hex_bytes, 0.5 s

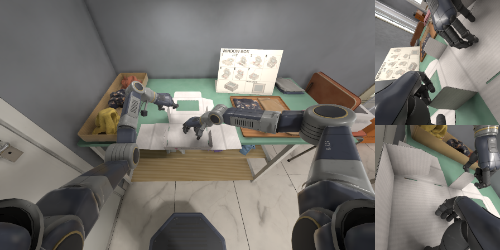R 25 570 429, 0 100 0, -82 0 58, 65, tips 15 7 124, 21 86 125, 4 87 125, -13 88 122, -27 88 110. L -111 520 584, 8 91 41, -99 11 -5, 29, tips 16 -17 107, 16 -78 108, 6 -43 74, -10 -40 66, -22 -39 59. Base. Head 0 49. Camera 585, 0 75 66, 100 0 0

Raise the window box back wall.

80080080080080080055B80080080080080080080080080080080080080080080080782E81278F7B58DBB2E800800800800800800800800800800800800800800800800800800800800
